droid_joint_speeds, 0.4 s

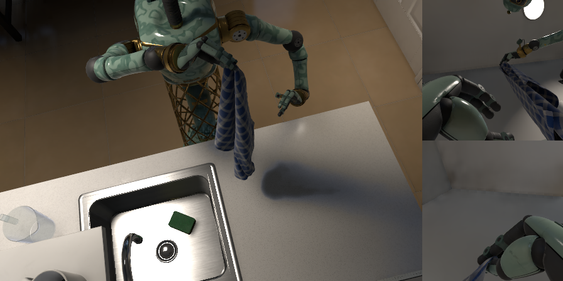R joints 133 15 93 73 20 16 -80, 441 102 1590, 63 76 -17, 11 13 99, 0, tips 9 38 104, 18 39 104, 2 43 108. L joints 2 62 128 69 41 -104 -156, 318 275 1096, 70 -70 14, 10 -10 -99, 30, tips 13 -18 104, 18 -61 105, 3 -61 105. Torso joints 836. Camera 874 36 2182, -42 -1 -91, 21 97 -11

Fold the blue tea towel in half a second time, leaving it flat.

[0.00, 0.00, 0.00, 0.00, 0.00, 0.00, 0.00, 1.00, 0.000, 0.000, 0.000, 0.000, 0.000, 0.000, 0.000, 0.000, 0.000, 0.00, 0.00, 0.00, 0.00, 0.00, 0.00, 0.00, 0.63, 0.000, 0.000, 0.000, 0.000, 0.000, 0.000, 0.000, 0.000, 0.000, 0.000]
